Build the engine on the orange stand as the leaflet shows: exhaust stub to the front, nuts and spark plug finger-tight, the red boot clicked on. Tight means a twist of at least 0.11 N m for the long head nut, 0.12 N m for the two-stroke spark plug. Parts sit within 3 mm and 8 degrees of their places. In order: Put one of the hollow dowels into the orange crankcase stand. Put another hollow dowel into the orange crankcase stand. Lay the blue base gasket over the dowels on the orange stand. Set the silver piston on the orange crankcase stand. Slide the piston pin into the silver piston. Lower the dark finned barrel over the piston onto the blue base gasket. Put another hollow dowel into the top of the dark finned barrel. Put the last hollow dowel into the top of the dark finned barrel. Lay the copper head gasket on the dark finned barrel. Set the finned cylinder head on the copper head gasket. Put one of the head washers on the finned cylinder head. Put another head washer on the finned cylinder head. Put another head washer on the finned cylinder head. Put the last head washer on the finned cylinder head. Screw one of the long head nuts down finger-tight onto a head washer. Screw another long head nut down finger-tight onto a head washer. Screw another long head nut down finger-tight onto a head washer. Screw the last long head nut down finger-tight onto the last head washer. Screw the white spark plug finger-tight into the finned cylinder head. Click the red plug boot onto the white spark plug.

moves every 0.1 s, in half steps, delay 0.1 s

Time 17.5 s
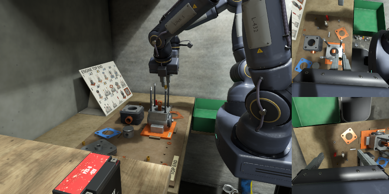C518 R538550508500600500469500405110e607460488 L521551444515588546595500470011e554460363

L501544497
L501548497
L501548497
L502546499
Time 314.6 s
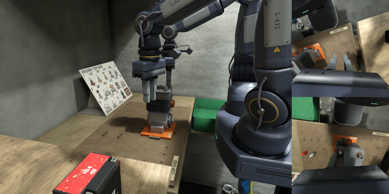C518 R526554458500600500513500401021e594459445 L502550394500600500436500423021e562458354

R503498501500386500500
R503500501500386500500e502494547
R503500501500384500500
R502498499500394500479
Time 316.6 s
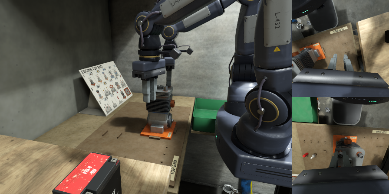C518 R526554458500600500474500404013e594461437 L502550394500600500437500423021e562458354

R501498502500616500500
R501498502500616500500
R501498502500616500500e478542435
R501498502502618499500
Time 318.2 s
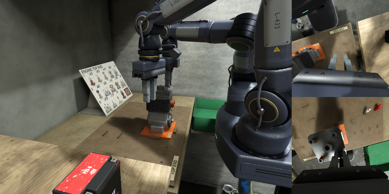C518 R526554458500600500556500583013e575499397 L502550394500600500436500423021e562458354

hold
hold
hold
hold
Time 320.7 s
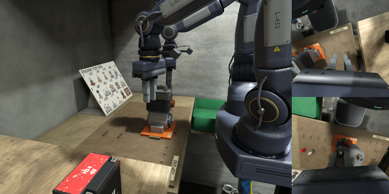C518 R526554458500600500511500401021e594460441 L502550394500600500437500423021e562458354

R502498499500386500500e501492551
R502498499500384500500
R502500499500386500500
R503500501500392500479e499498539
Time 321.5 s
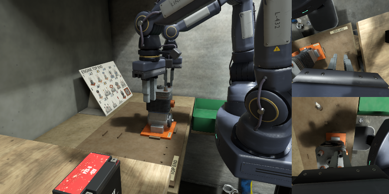C518 R526554458500600500598500482014e595457459 L502550394500600500437500423021e562458354

hold
R503500501500508500500
R503500501500548500500
R503500501500592500500e498504464
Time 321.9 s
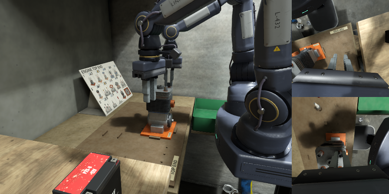C518 R526554458500600500594500467013e595457457 L502550394500600500437500423021e562458354

R502500499500614500500
R502500499500616500500e496506448
R503500501500618500500
R501500502500614500500e494512442
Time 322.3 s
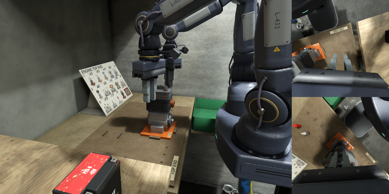C518 R526554458500600500546500411013e595458449 L502550394500600500437500423021e562458354

R501500502500618500500
R501500502500620500500
R501500502500616500500e488522432
R501500502500616500500
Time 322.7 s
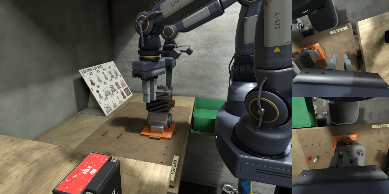C518 R526554458500600500462500408013e593461437 L502550394500600500437500423021e562459354

R501500502502618499500
R501500502502616499500e482538434
R501500502502616499500
R501500502500616500500
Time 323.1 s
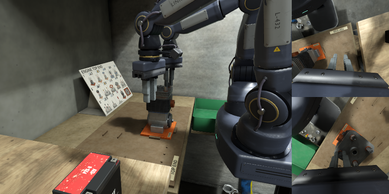C518 R526554458500600500402500483013e589470419 L502550393500600500437500423021e562459354

R503500501500614500500e476546441
R503500501502616499500
R503500501502616499500
R503500501502616499500
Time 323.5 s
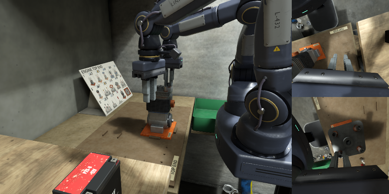C518 R526554458500600500417500556013e586477410 L502550394500600500436500423021e562458354

R503500501500616500500e473556459
R503500501500608500500
R503500501500568500500
R503500501500526500500
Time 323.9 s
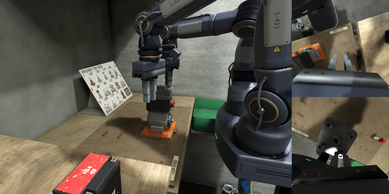C518 R526554458500600500481500598014e580488402 L502550393500600500437500423021e562458354

hold
hold
R503500501500502500510
R503500501500502500507
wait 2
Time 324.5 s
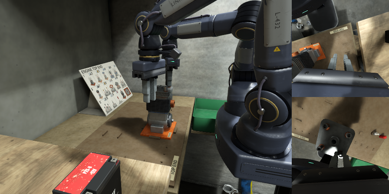C518 R526554458500600500486500599014e580489401 L502550393500600500437500423021e562458354

hold
hold
R503498501
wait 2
R503486501
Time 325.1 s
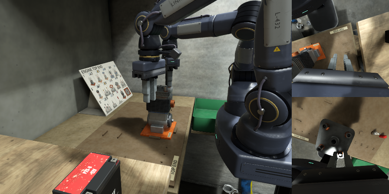C518 R526554458500600500487500599021e580490401 L502550393500600500437500423021e562458354

R503472501
R501464508500498500500
R497462520500494500500
R489470548500480500500
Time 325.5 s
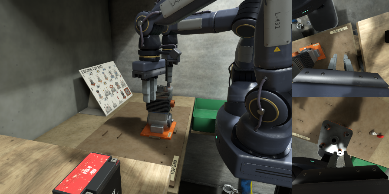C518 R525548459500600500486500599021e581488402 L502550393500600500437500423021e562458354

R483482576500462500504e461470559
R480498594500444500500e455468574
R478510601500428500509e455466587
R477522602500422500500
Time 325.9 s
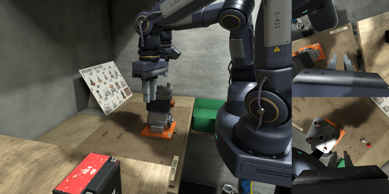C518 R521546475500600500454500589021e574481414 L502550393500600500437500423021e562458354

R477530598501422502514
R479540597501422502500
R478548591501424502500e458502588
R480562584501422502500e456512584
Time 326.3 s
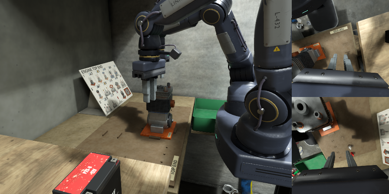C518 R516554497500600500413500549035e565476435 L502550394500600500437500423021e562458354

R483572571501424502500
R487582559500426500500
R490590545500430500500
R495582526501454502500
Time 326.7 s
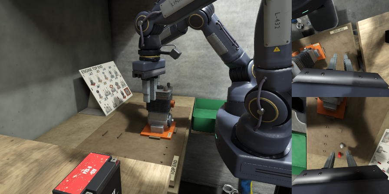C518 R511570511501600499400501495035e556479453 L502550394500600500437500423021e562458354

R500570511501476502500
R501550502503490501500e479524506
R502528499e484518498
R502512499
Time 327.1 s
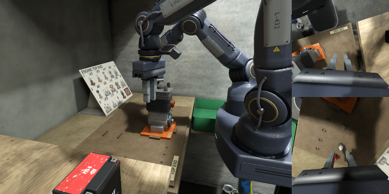C518 R511584514500600500403500477035e551484459 L502550394500600500437500423021e562458354

hold
hold
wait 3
R500514500
R500530500
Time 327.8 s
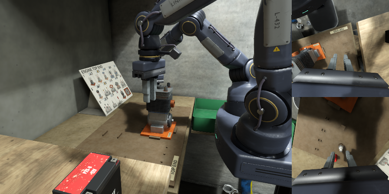C518 R511585514500600500403500478035e550485459 L502550394500600500436500423021e562458354

R499548503
R499556503
R501556502
R502544499
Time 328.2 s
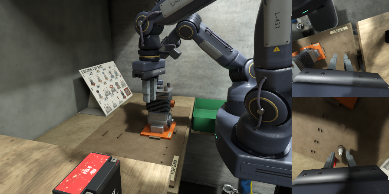C518 R510594514500600500403500478035e546490461 L502550394500600500437500423021e562458354

R504532499
R502518499
hold
hold
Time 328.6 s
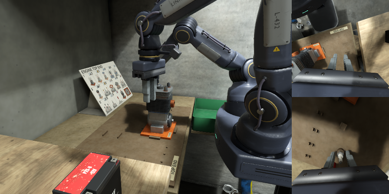C518 R510602514500600500403500478035e544494463 L502550394500600500437500423021e562458354

R502498499498500501474
hold
R502500499500500500500
hold
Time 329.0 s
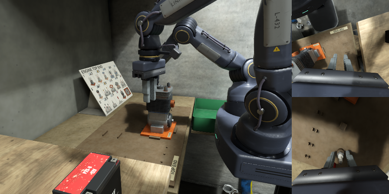C518 R510602514500600500403500478035e544494464 L502550394500600500437500423021e562458354

hold
hold
hold
hold
R502486499
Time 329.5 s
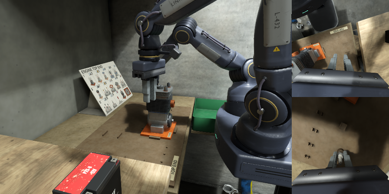C518 R510602514500600500403500478020e544494463 L502550394500600500437500423021e562458354

R502470499e506490489
R502446499500496500500e514478486
R501428497500488500500e523466488
R502416495500468500500e534456493
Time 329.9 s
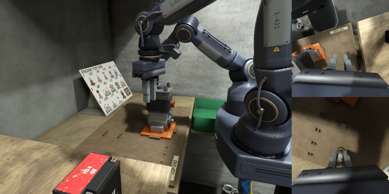C518 R510596514500600500403500476020e545491461 L502550394500600500437500423021e562458354

R503414490500448500500
R503412486500432500500
R503416481500422500500
R504416477500416500500
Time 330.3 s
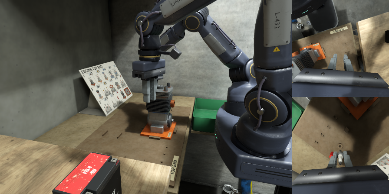C518 R511578512500600500417500444020e555480461 L502550394500600500437500423021e562458354

R503416471500412500500e552456501
R505420465499414498500
R504422457499414498500
R505428453500416500500
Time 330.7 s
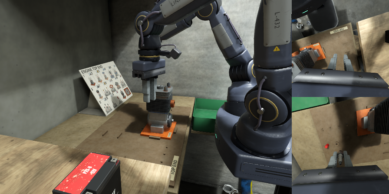C518 R511558505500600500476500403020e570467462 L502550394500600500437500423021e562458354

R505430448500414500500
R507434441500414500500e550476501
R506440435500414500500e547480498
R506448431500416500500e542484502
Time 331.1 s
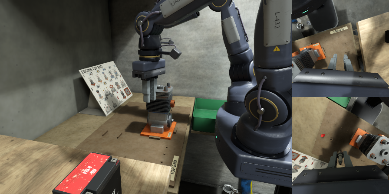C518 R512543493500600500539500408020e582462463 L502550394500600500437500423021e562458354

R507454426500414500500e538486504
R509462421500414500500e531488503
R508470419500416500500e524492501
R509480415500414500500e519494499
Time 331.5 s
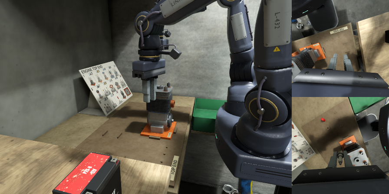C518 R513534477500600500587500450020e590459463 L502550394500600500436500423021e562458354

R509492415498416501500e511496496
R510512418499426498500
R507528422500438500500
R504544447498462501500
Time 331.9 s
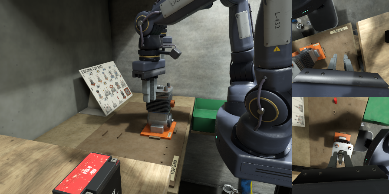C518 R515534461500600500600500502020e591458462 L502550394500600500436500423021e562458354

R505554470498480501500
R504546488
R503526497
R503512501500500500500
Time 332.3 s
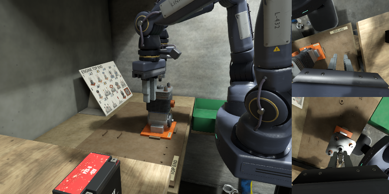C518 R515544453500600500598500521020e589459460 L502550394500600500436500423021e562458354

hold
R502498499
hold
hold
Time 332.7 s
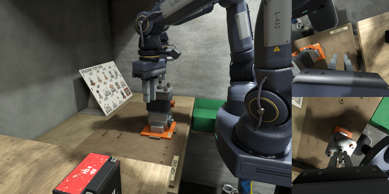C518 R515546453500600500598500522020e588459460 L502550394500600500437500423021e562458354

R503498501
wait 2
R502504499
R501512497501500502500
R502516499
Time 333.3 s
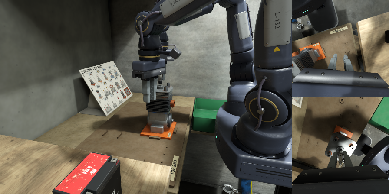C518 R515546452500600500598500521020e588459460 L502550394500600500437500423021e562458354

R502514499
R503510501
hold
R504502499
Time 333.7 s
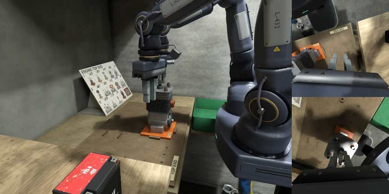C518 R515549452500600500598500521020e587459460 L502550394500600500437500423021e562458354

hold
R502498499
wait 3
R502502499
R502504499
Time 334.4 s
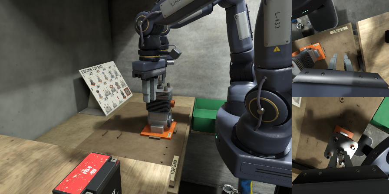C518 R515550452500600500598500521020e587460460 L502550394500600500437500423021e562458354

R502506499
R502504499500508500500
R502502499500546500500e497502477
R502504499500588500500
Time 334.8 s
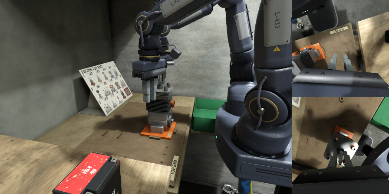C518 R515550452500600500598500519020e587460460 L502550394500600500436500423021e562458354

R502504499500610500500
R502504499500614500500
R502504499500612500500e496506452
R500504500500614500500
